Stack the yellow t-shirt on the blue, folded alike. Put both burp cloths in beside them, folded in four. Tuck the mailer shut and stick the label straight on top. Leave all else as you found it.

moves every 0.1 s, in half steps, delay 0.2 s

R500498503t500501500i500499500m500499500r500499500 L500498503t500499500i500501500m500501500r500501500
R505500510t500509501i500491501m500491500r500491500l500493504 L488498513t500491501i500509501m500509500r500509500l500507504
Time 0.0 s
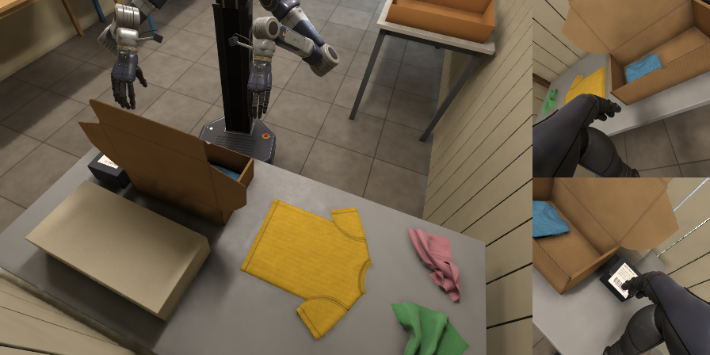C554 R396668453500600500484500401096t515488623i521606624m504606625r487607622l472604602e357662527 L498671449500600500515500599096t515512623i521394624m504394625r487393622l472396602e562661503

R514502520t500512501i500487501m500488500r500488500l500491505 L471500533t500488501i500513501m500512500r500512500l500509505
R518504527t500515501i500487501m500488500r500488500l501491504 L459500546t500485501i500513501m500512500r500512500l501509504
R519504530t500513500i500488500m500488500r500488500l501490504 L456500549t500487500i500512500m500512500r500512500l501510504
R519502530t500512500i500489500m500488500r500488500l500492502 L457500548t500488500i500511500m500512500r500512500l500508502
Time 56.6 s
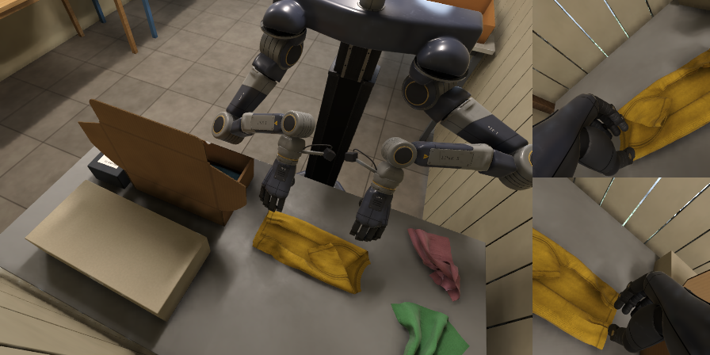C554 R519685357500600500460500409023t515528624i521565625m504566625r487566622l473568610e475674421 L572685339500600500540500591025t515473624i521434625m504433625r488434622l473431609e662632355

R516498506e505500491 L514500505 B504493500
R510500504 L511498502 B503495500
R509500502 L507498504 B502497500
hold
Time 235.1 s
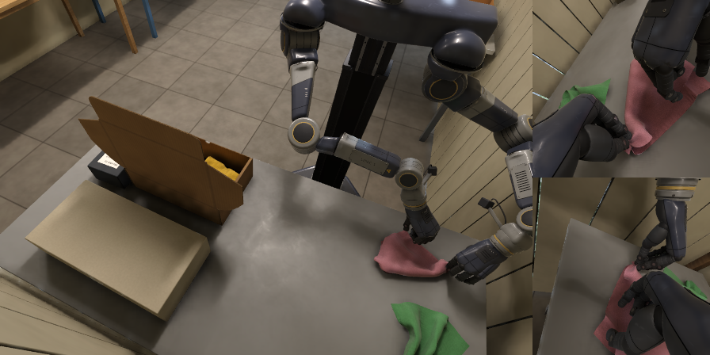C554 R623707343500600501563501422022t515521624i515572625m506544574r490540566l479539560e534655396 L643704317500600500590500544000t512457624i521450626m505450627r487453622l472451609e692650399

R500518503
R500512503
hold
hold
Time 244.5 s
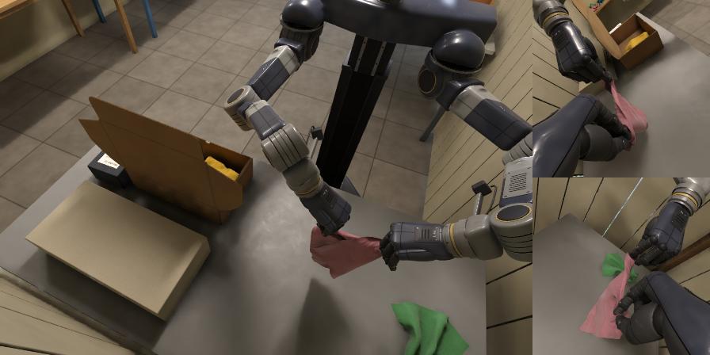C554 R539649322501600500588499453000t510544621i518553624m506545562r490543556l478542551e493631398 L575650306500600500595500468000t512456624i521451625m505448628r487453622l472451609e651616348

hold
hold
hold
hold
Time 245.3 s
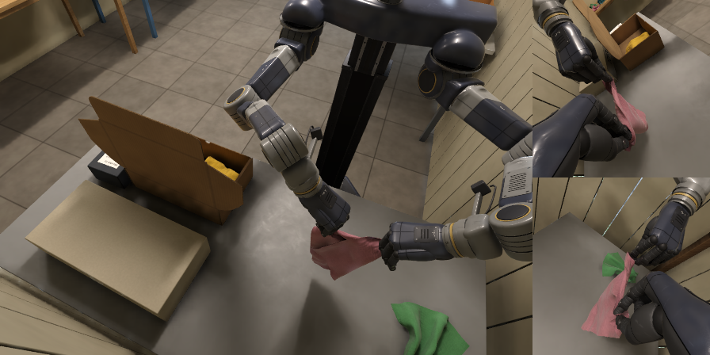C554 R540649322500600499588499453000t510544621i518553624m506545562r490543556l478542551e493631398 L576650306500600499595500468000t512456624i521451625m505448628r487453622l472451609e651616348

hold
hold
hold
hold
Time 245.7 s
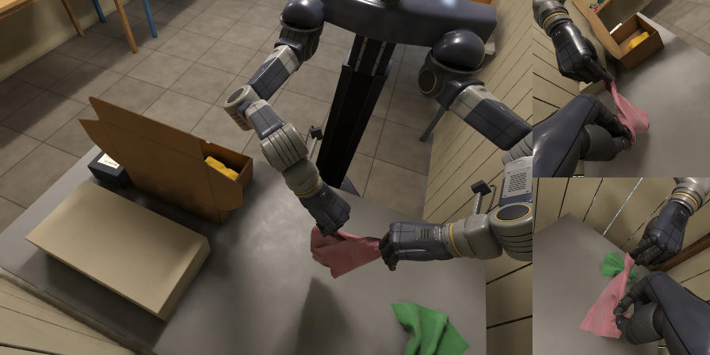C554 R540649322500600499588499453000t510544621i518553624m506545562r490543556l478542551e493631398 L576650306500600499595500468000t512456624i521451625m505448628r487453622l472451609e651616348

hold
hold
hold
L503500500500484500500
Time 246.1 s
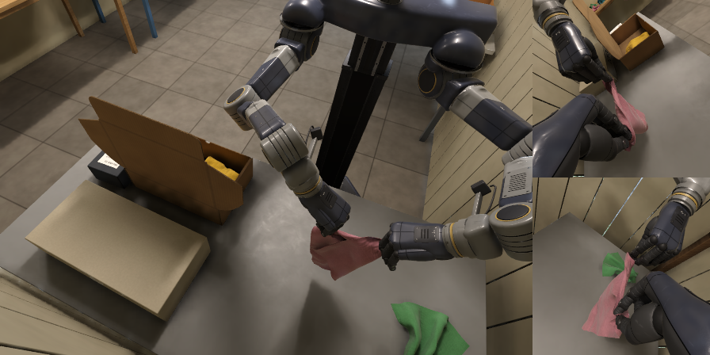C554 R540649322500600499588499453000t510544621i518553624m506545562r490543556l478542551e493631398 L576650306500600499595500468000t512456624i521451625m505448628r487453622l472451609e651616348

L501500501500468500500
R499502501 L501500501500462500500
L501498501500462500500
R499504504 L501498501500462500500e525486511
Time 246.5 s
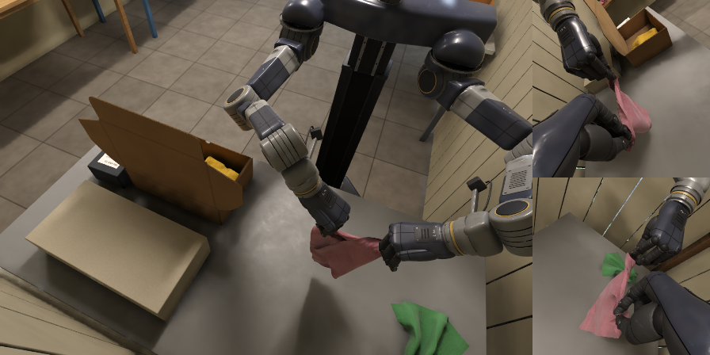C554 R540649322500600499588499453000t510544621i518553624m506545562r490543556l478542551e493631398 L575649306500600500598500482000t512456624i521451625m505449628r487453622l472451609e656617350

Re499496499 L501498501499462499500
L500498503499462499500
L500498503500462500500
L500500500500462500500
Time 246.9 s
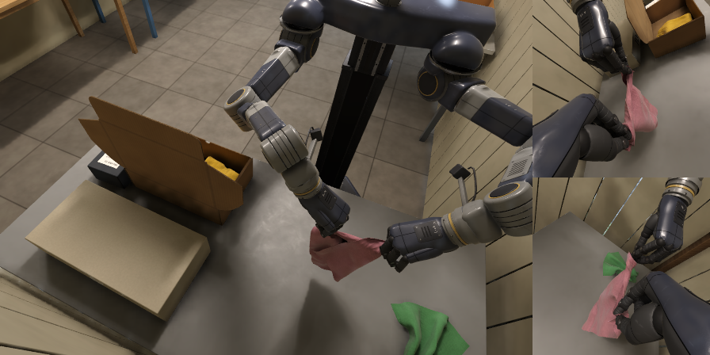C554 R539650322500600500588500452000t510544621i518553624m506545562r490543556l478542551e492630398 L575648307500600499599500512000t512456624i521451625m505449628r487453622l472451609e662612353

R499502501 L500498500500462500500
R499502501501500501500 L499498501500462500500
L500498503500462500500
L499496504499464499500e500484503
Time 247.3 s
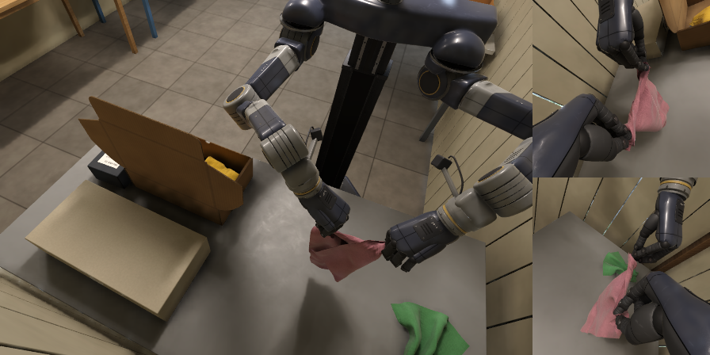C554 R539650322500600500588500452000t510544621i518553624m506545562r490543556l478542551e493630398 L574648307500600500592500540000t512456624i521451625m505448628r487453622l472451609e665609355

L497496503499464499500m501515491e494496497
L497496503500466500500e496506496
L497496503500466500500e494508495
L500496503500466500500
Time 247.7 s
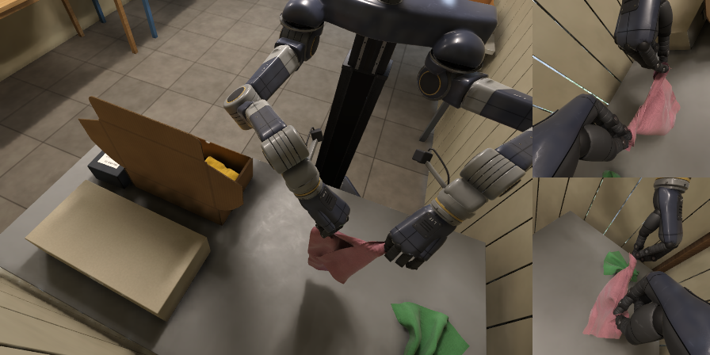C554 R539650322499600500588501452000t510544621i518553624m506545562r490543556l478542551e493630398 L574648307500600500578500563000t511455624i521451625m501450627r487453622l472451609e665607356

L499496504500468500500e487496494
L499496504499468499500e482504490
L497496503499468499500
Ri505470483 L499496501500468500500
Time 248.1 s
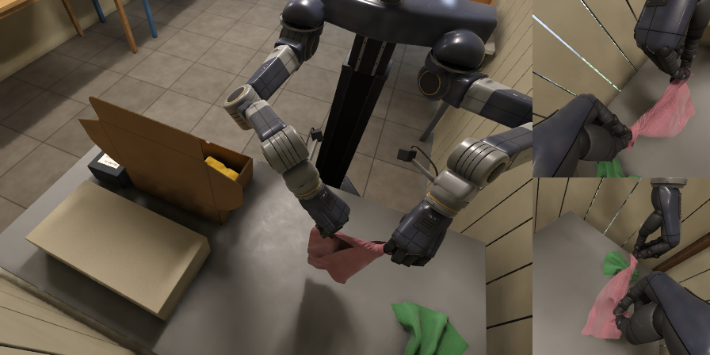C554 R539650322499600500588501452000t510544621i518553624m506545562r490543556l478542551e493630398 L574647307500600500562500578000t512455624i521451625m501450627r487453622l472451609e663607354

L500496503500468500500e480498490
L500496503500466500500e477506487
Rt509528485i506470482 L499496504500466500500
L497496503499468499500
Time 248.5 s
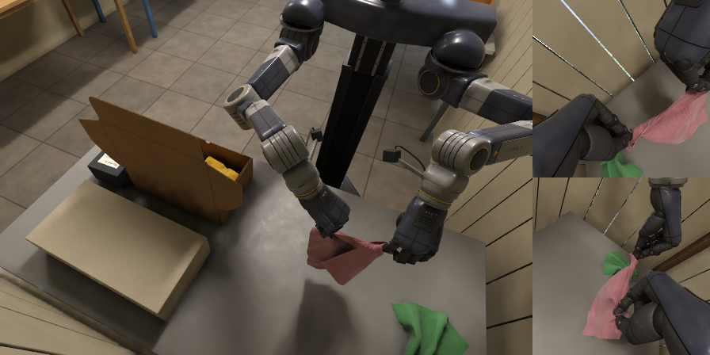C554 R539650322499600500588501452000t510544622i517553624m506545562r490543556l478542551e493630398 L574647307500600500537500593000t512455624i521451625m501450627r487453622l472451609e660606353

L497496503499468499500
Ri506470482 L500496503501468499500
L500496503501468499500
L499496504499466499500m504513493
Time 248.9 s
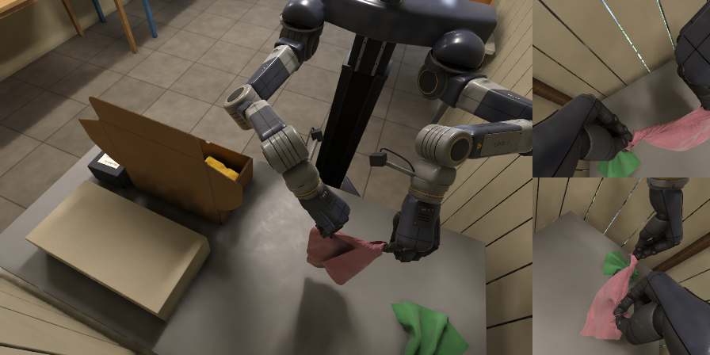C554 R539650322499600500588501452000t510544622i517553624m506545562r490543556l478542551e493630398 L573646307500600500516500599000t512455623i521451625m501450627r487453622l472451609e654603351

L499496504499466499500
L500496503500468500500
L499496501500470500500e470488495
L499496501500482500500
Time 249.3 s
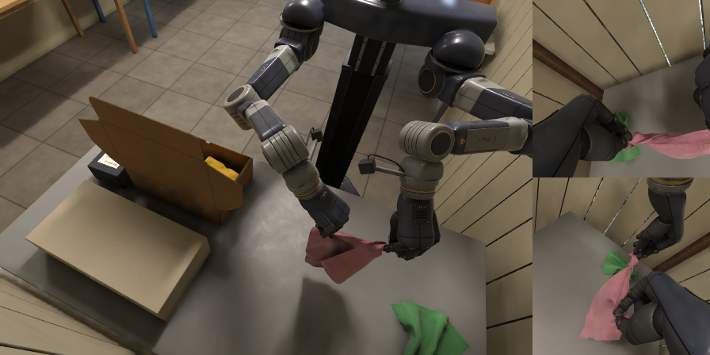C554 R539650322499600500588501452000t510544622i517553624m506545562r490543556l478542551e493630398 L573646307500600500488500599000t512455623i521451625m501450627r487453622l472451609e648601349

hold
hold
hold
hold
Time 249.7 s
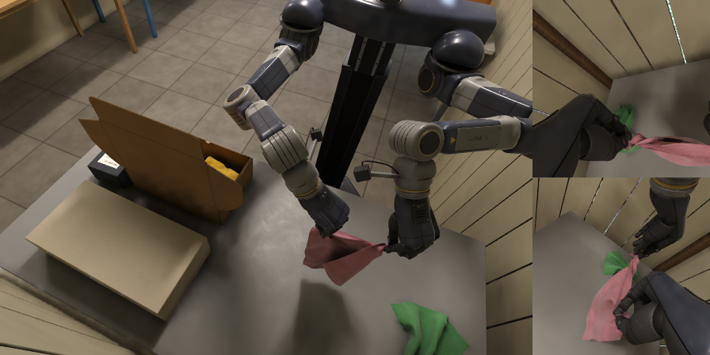C554 R539650322499600500588501452000t510544622i517553624m506545562r490543556l478542551e493630398 L573645307500600500480500598000t512455623i521451625m501450627r487453622l472451609e645600349

hold
hold
hold
hold
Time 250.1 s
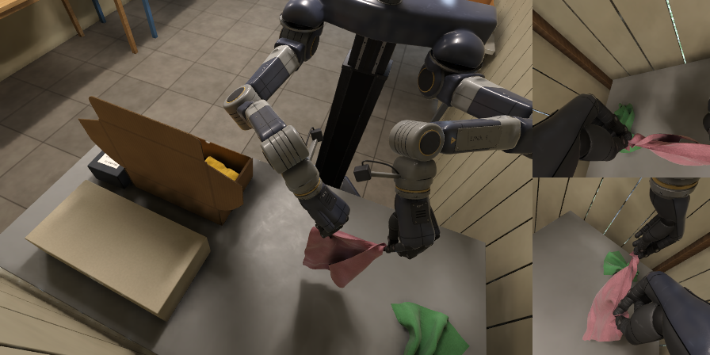C554 R539650322499600500588501452000t510544622i517553624m506545562r490543556l478542551e493630398 L573645307500600500480500598000t512455623i521451625m501450627r487453622l472451609e645600349

hold
hold
hold
hold
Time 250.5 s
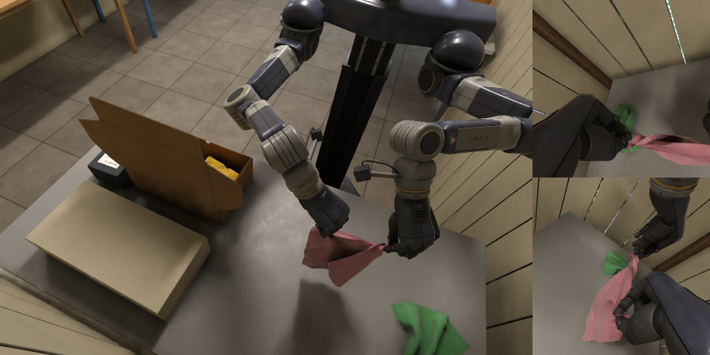C554 R539650322499600500588501452000t510544622i517553624m506545562r490543556l478542551e493630398 L573645307500600500480500598000t512455623i521451625m501450627r487453622l472451609e645600349

hold
hold
hold
hold
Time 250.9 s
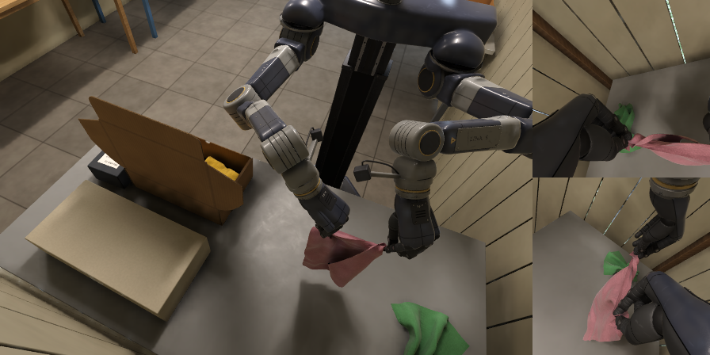C554 R539650322499600500588501452000t510544622i517553624m506545562r490543556l478542551e493630398 L573645307500600500480500598000t512455623i521451625m501450627r487453622l472451609e645600349

hold
hold
hold
R499500504500502500500 L500498503500496500500
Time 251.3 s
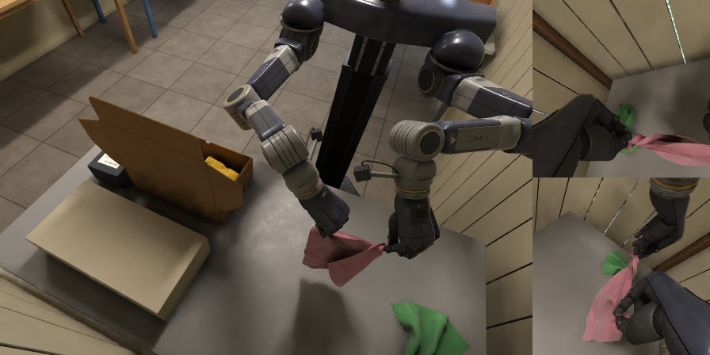C554 R539650322499600500588501452000t510544622i517553624m506545562r490543556l478542551e493630398 L573645307500600500480500598000t512455623i521451625m501450627r487453622l472451609e645600349

R500500506500506500500 L496500502500482500500
R502498507499510499500 L491502498500468500500
R502498507499512499500 L488502495499464499500
R502498507500512500500 L488502495499462499500
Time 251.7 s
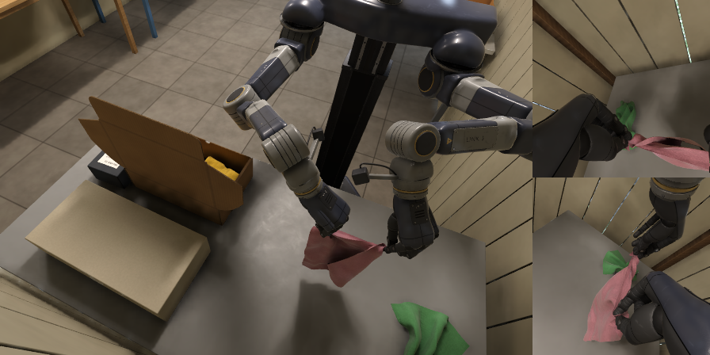C554 R540650323500600500586500449000t510544622i517553624m506545562r490543556l478542551e492631399 L572646307500600500468500595000t512455623i521450625m501450627r487453622l472451609e641600348

R503498508500510500500 L490502496500462500500
R505498507499510501500 L490502496500462500500e452500497
R505498507499512501500 L490502496500462500500e449492500
R503498508499512499500 L488500495499464499500e448486504
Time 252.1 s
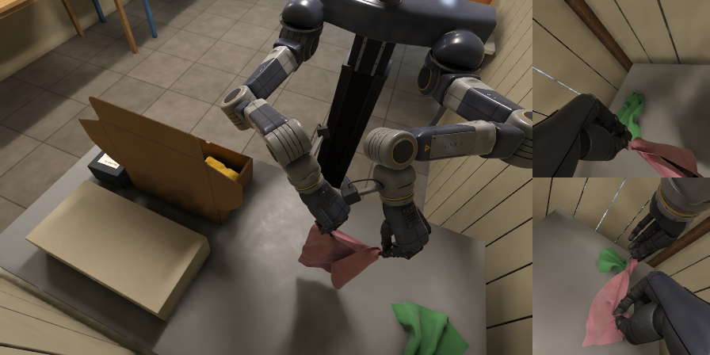C554 R541650324499600500581500441000t510544622i517553624m506545562r490543556l478542551e490633400 L570647305500600500439500579000t512454623i521450625m502451627r487453622l472451609e630600346

R503500508499512499500 L488500495499464499500e448492504
R503500508500512500500 L490502496500462500500e451502504
R505498507500512500500 L491504495500462500500e448498507
R505498507500510500500 L491502495500466500500e451496510
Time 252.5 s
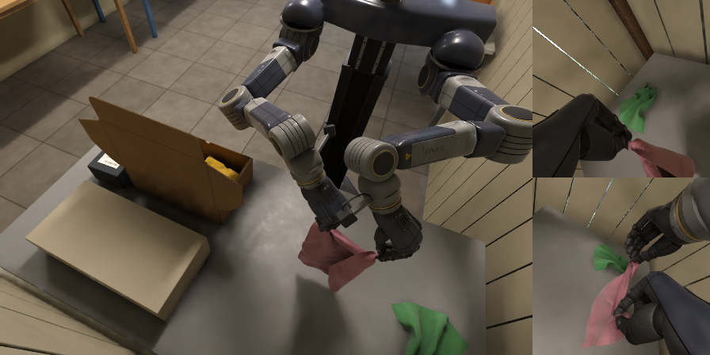C554 R541650325500600499575500434000t510544622i517553624m506545562r490543556l478542551e489634401 L567647303500600500421500562000t512454623i521450626m501451627r487453622l472451609e619598347

R503498505500506500500 L494498497499480501500
R500498503
L502498504499498499500
hold
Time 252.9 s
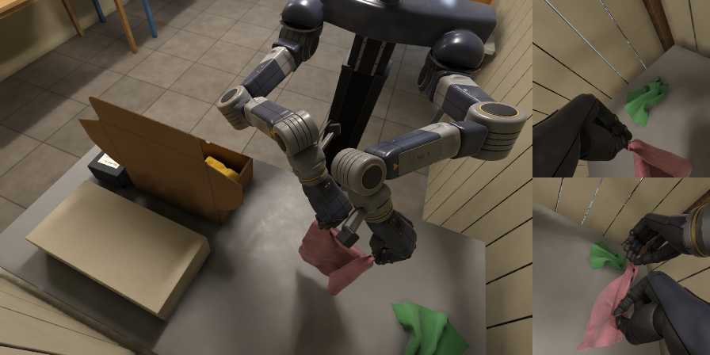C554 R541650325500600500572500430000t510544622i517553624m506545562r490543556l478542551e488634402 L566647302500600500412500548000t512454623i521450626m501451627r487453622l472451609e613598348

L501500501500500500500
L501500501
hold
hold
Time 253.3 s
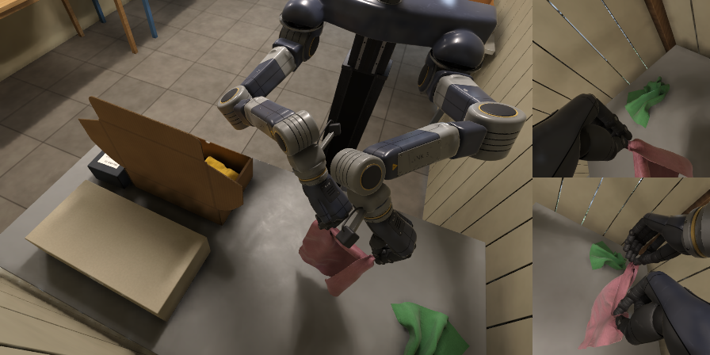C554 R541650325500600500572500431000t510544622i517553624m506545562r490543556l478542551e488634402 L566648302500600500412500548000t512454623i521450626m501451627r487453622l472451609e613598348

hold
hold
hold
L501496501
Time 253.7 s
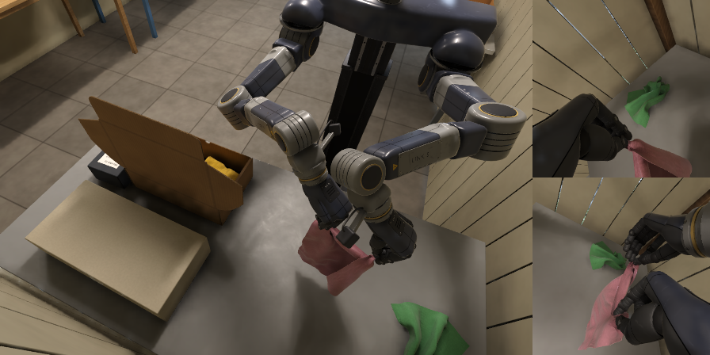C554 R542650325500600500572500431000t510544622i517553624m506545562r490543556l478542551e488634402 L566648302500600500412500548000t512454623i521450626m501451627r487453622l472451609e613598348

hold
hold
hold
hold
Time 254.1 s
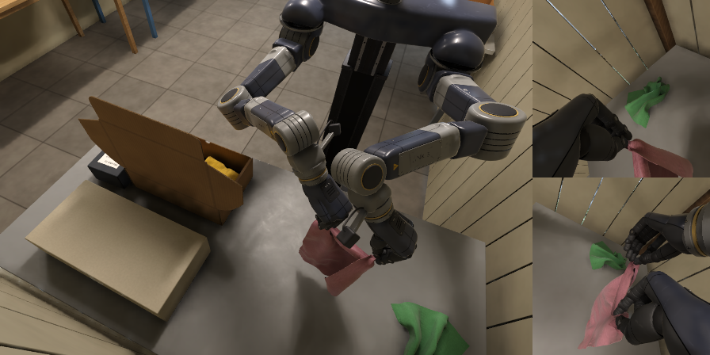C554 R542650325500600500572500431000t510544622i517553624m506545562r490543556l478542551e488634402 L566647302500600500412500548000t512454623i521450626m501451627r487453622l472451609e613598348

hold
L502500504
hold
hold
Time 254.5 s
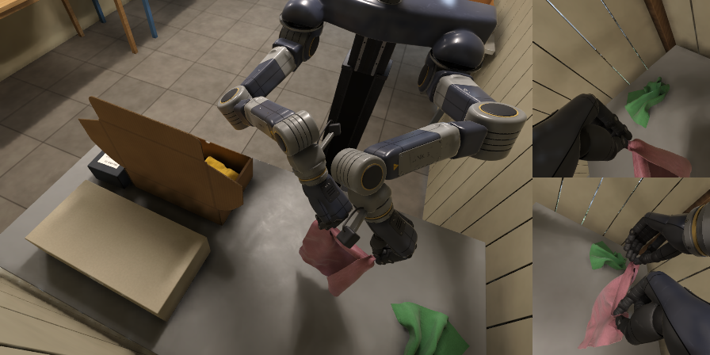C554 R541650325500600500572500431000t510544622i517553624m506545562r490543556l478542551e488634402 L566647302500600500412500548000t512454623i521450626m501451627r487453622l472451609e613598348

hold
hold
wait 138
R500498503500496500500 L507498501508500515500
R500498500500494500500 L513500501517502529500
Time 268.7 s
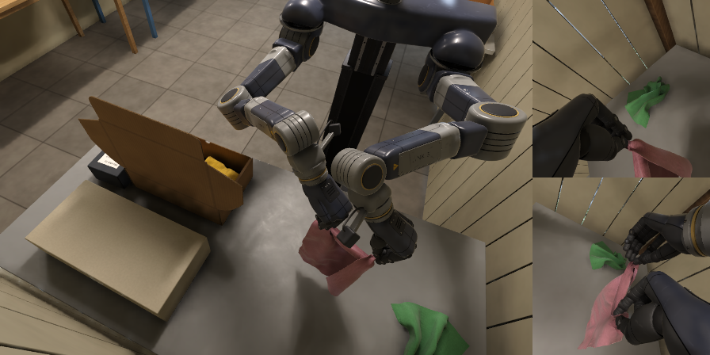C554 R542650325500600500572500431000t510544622i517553624m506545562r490543556l478542551e488634402 L566647302500600500412500548000t512454623i521450626m501451627r487453622l472451609e613598348

R501498499500494500500 L517502502519502533500
R501498499500492500500 L516502501519502533500
R499498499500492500500 L516502501519502533500e551516494
R497498500500492500500 L514504502519500533500e551516497
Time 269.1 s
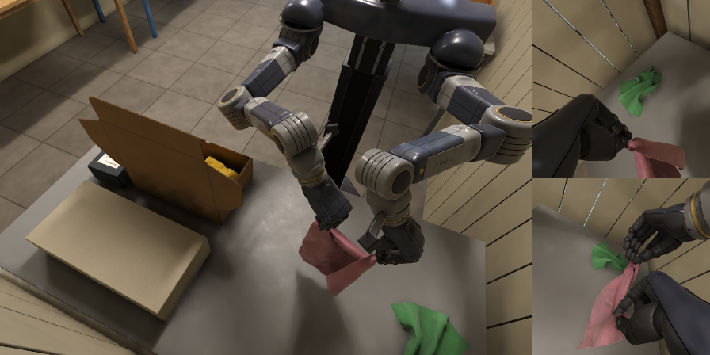C554 R541650325500600500575500434000t510544622i517552624m506545562r490543556l478542551e489634401 L568648303480597511415477547000t512454623i521450626m501450627r487453622l472451609e625600346

R499498499500492500500 L513504501519500533500m504514492
R499498499500492500500 L513504501519502533500
R499500499500492500500 L514504502520502531500
R497500500500494500500 L514504502520502531500t507469482
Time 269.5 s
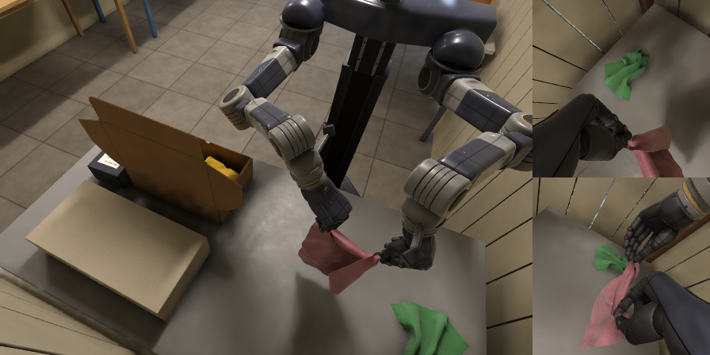C554 R541650324500600500579500439000t510544622i517552624m506545562r490543556l478542551e490633400 L570648303457587525424450543000t512453623i521450626m502449628r487453622l472451609e636605346

R499498501500494500500 L514504502519502533500
R497498500500492500500 L513506504519502533500
R499498499499492499500 L511506502519502533500e524536503
R499498499499492499500 L511506502519500533500e521534503
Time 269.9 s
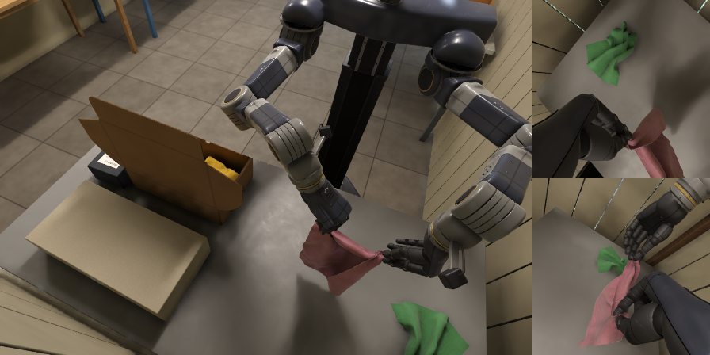C554 R540650323500600500583500444000t510544621i517552624m506545562r490543556l478542551e491632399 L572649303436566539443425533000t512452623i522450626m503449628r487453622l472451609e645613346

R497498500500492500500 L511506502519500533500e519534503
R497498500500492500500 L511506502519502533500e513536504
R499498501500492500500 L510506504517502532500e507542504
R497498500500494500500 L509506505517502529500
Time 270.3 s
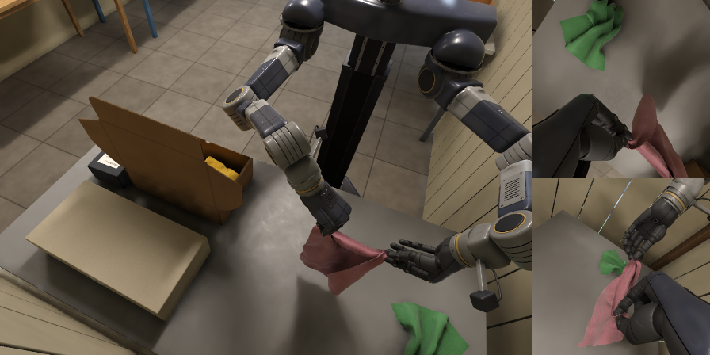C554 R540650322500600500586500449000t510544621i517552624m506545562r490543556l478542551e492632398 L575650303422541547465409521000t512452623i522450626m503449628r487453622l472451609e650621348

R499500501500496500500 L504504504511502518500
hold
hold
L499498504
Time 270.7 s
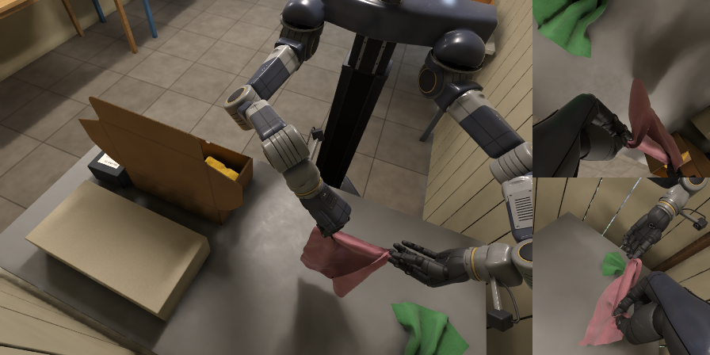C554 R540650322500600500588500452000t510544621i517552624m506545562r490543556l478542551e493631398 L576650303418525551479403514000t512452622i522450626m503448628r487453622l472451609e651627348

hold
hold
L500498503
hold
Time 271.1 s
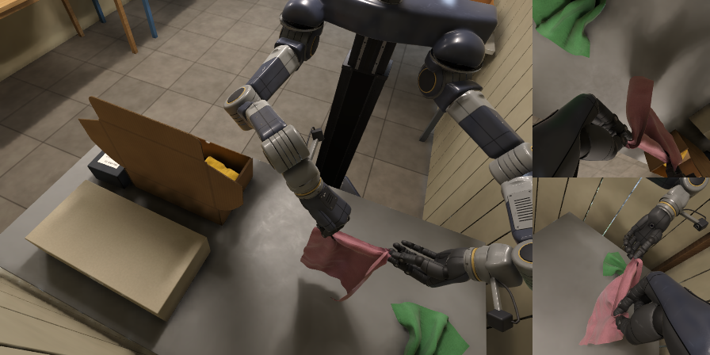C554 R540650322500600500588500452000t510544621i517552624m506545562r490543556l478542551e493631398 L576650304418526551478403514000t512452622i522450626m503448628r487453622l472451609e651627348

hold
hold
hold
hold
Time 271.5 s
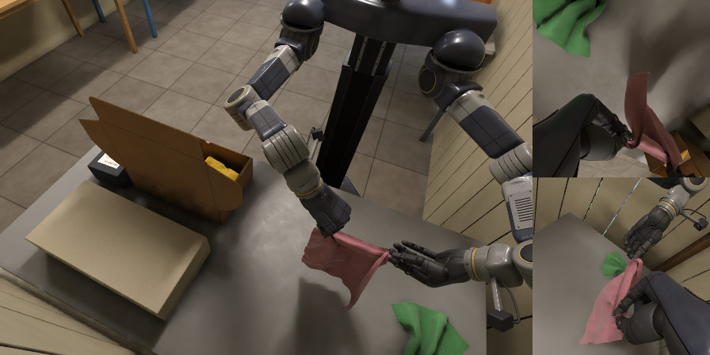C554 R540650322500600500588500452000t510544621i517552624m506545562r490543556l478542551e493631398 L576650303418526551478403514000t512452622i522450626m503448628r487453622l472451609e651627348

hold
hold
hold
hold
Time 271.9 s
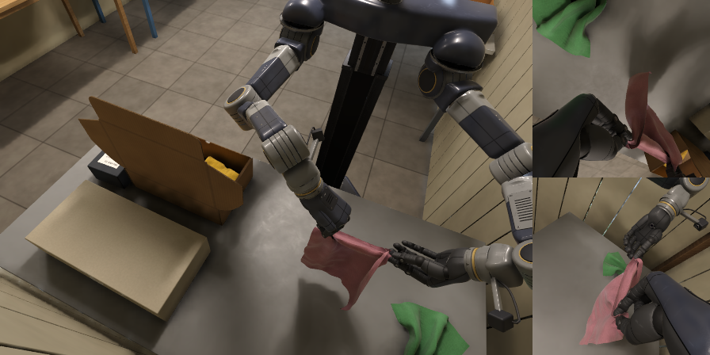C554 R540650322500600500588500452000t510544621i517552624m506545562r490543556l478542551e493631398 L576650303418526551478403514000t512452622i522450626m503448628r487453622l472451609e651627348

hold
hold
hold
hold
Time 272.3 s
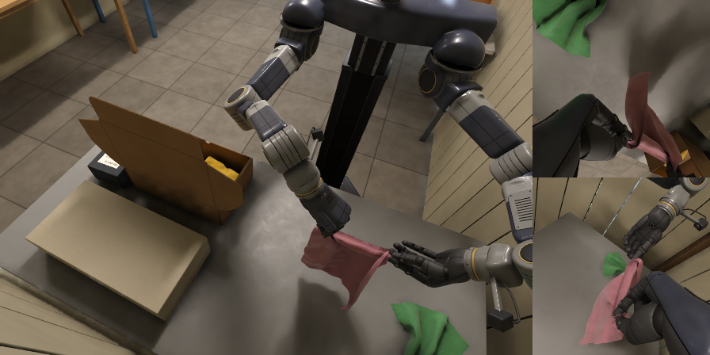C554 R540650322500600500588500452000t510544621i517552624m506545562r490543556l478542551e493631398 L576650303418526551478403514000t512452622i522450626m503448628r487453622l472451609e651627348

R496502496 L499508499500484500500
R492508488 L497520495500470500500
R492510485 L497524495500466500500
R492510485 L497522495500464500500
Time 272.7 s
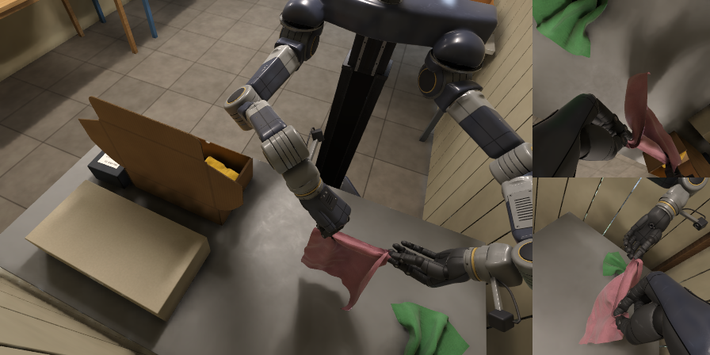C554 R539651320500600500588500452000t510544621i517552624m506545562r490543556l478542551e494630397 L575652302413526541477403511000t512452622i522450626m503449628r487453622l472451609e654629350

R492510485 L497522495500464500500e531518517
R492512488 L497524497500466500500e528518517
R494524500 L497532506500466497500
R495536512 L497542516500466494500
